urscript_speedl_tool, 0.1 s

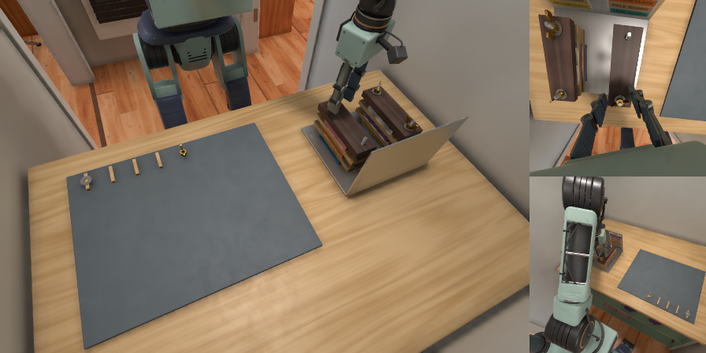R 208 469 521, 0 100 0, -70 0 -72, 48. Base. Camera 605, 4 84 53, 100 -5 0

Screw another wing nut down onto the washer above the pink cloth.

speedl(in_tool([0.007, 0.000, -0.001, 0.00, 0.00, 0.00]), a=5)
rq_move(166)
set_base([0.000, 0.000, 0.00])
